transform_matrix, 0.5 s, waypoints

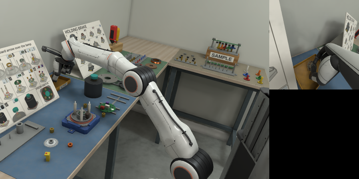R 695 -590 883, 30 1 -95, 18 -98 4, 2, tips 24 49 155, 26 81 157, 9 64 89, -14 61 80, -31 60 73. Base. Camera 355 604 1489, -8 -89 -45, -99 2 14
matrix: 0.938 0.178 0.297 0.695 0.182 -0.983 0.015 -0.590 0.295 0.040 -0.955 0.883; gripper: 0.002; thumb: 0.024 0.049 0.155; index: 0.026 0.081 0.157; middle: 0.009 0.064 0.089; ring: -0.014 0.061 0.080; little: -0.031 0.060 0.073
base: 0.000 0.000 0.000

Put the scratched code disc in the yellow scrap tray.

matrix: 0.936 0.170 0.307 0.697 0.177 -0.984 0.006 -0.591 0.303 0.049 -0.952 0.862; gripper: 0.000; thumb: 0.025 0.053 0.153; index: 0.027 0.077 0.155; ring: -0.015 0.062 0.079; little: -0.031 0.059 0.073
